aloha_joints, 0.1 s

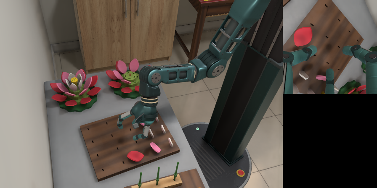R joints 9 16 90 29 -89 78, 552 -44 145, 37 -24 -90, -5 -97 24, 61, tips 0 -39 153, 33 19 152, -34 20 152. Torso joints 779. Base. Camera 913 504 1057, -40 -55 -74, -83 56 3
[0.149, 0.273, 1.563, 0.505, -1.554, 1.357, 0.42, 0.000, -0.039, 0.153, 0.033, 0.019, 0.152, -0.034, 0.020, 0.152, 0.779, 0.000, 0.000, 0.000]

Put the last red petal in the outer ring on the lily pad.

[0.111, 0.365, 1.388, 0.559, -1.579, 1.199, 0.41, 0.000, -0.039, 0.153, 0.033, 0.019, 0.152, -0.034, 0.020, 0.152, 0.779, 0.000, 0.000, 0.000]
